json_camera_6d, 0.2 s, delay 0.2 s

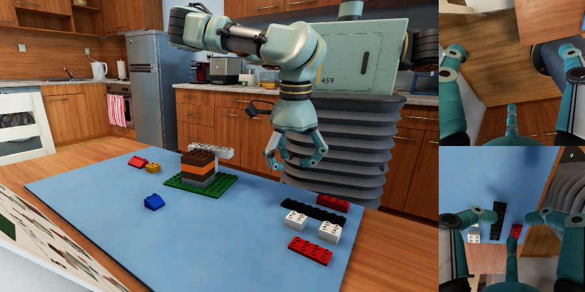R 155 41 537, 4 92 40, 82 -26 51, 44, tips 0 -31 135, 26 15 132, -26 15 132. L 527 -48 288, 0 95 31, -94 -11 32, 142, tips 0 82 147, 71 -41 147, -71 -41 147. Base. Camera 1050, 0 -95 -31
{"right": {"position": [0.155, 0.041, 0.537], "rotation": [-0.570, -0.306, 0.763, 0.821, -0.257, 0.510], "gripper": 0.044, "thumb": [0.000, -0.031, 0.135], "index": [0.026, 0.015, 0.132], "middle": [-0.026, 0.015, 0.132]}, "left": {"position": [0.527, -0.048, 0.288], "rotation": [-0.336, 0.290, -0.896, -0.942, -0.108, 0.318], "gripper": 0.142, "thumb": [0.000, 0.082, 0.147], "index": [0.071, -0.041, 0.147], "middle": [-0.071, -0.041, 0.147]}, "base": [0.000, 0.000, 0.000]}

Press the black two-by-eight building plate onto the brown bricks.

{"right": {"position": [0.199, 0.080, 0.502], "rotation": [-0.683, -0.248, 0.687, 0.730, -0.249, 0.636], "gripper": 0.049, "thumb": [0.000, -0.032, 0.133], "index": [0.028, 0.016, 0.133], "middle": [-0.028, 0.016, 0.133]}, "left": {"position": [0.527, -0.048, 0.288], "rotation": [-0.336, 0.291, -0.896, -0.942, -0.107, 0.318], "gripper": 0.142, "thumb": [0.000, 0.082, 0.147], "index": [0.071, -0.041, 0.147], "middle": [-0.071, -0.041, 0.147]}, "base": [0.000, 0.000, 0.000]}
